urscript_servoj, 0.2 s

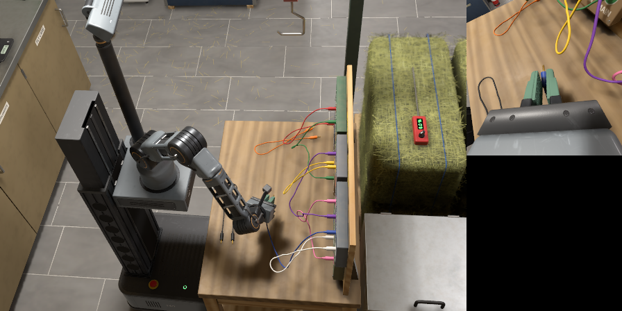R joints 32 42 104 -117 -71 -147, 499 -91 99, 30 81 -50, 94 -33 3, 11. Torso joints 524. Base. Camera 699 -1162 1812, -17 59 -79, 98 14 -10
servoj([0.5650, 0.7415, 1.8155, -2.0435, -1.2450, -2.5670])
rq_move(224)
set_torso([0.524])
set_base([0.000, 0.000, 0.0000])

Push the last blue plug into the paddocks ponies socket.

servoj([0.5657, 0.6350, 1.9491, -1.8351, -1.1089, -2.5501])
rq_move(255)
set_base([0.000, 0.000, 0.0003])
